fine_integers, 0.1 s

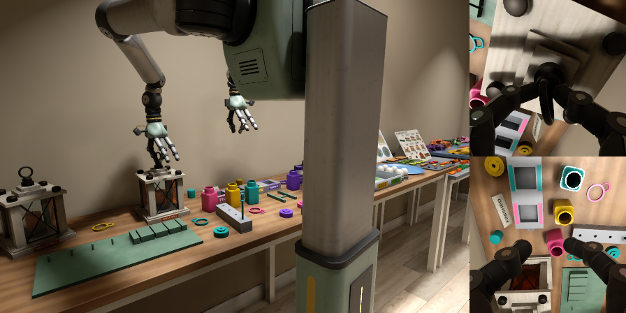R 477 -203 330, -1 0 -100, -100 7 1, 29, tips 0 -24 145, 23 102 129, 0 23 146, -23 101 131. L 593 121 230, -4 -1 -100, 98 19 -4, 10, tips 0 14 142, 23 -94 136, 0 -14 145, -23 -93 137. Base. Camera -397 569 426, 74 -64 -18, -66 -75 -2
47717,-20311,33003,21438,-22913,-74,2939,0,-2446,14491,2303,10250,12933,0,2263,14642,-2303,10072,13092,59334,12091,22952,-19898,-24008,469,1031,0,1401,14172,2303,-9390,13630,0,-1400,14475,-2303,-9277,13658,0,0,0

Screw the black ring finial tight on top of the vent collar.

47795,-20312,32956,21431,-22907,-86,2978,0,-2499,14476,2303,10168,12974,0,2240,14638,-2303,10350,12831,59383,11993,22468,-25134,-18326,373,771,0,1568,14270,2303,-9493,13539,0,-960,14372,-2303,-9577,13458,1,-8,1
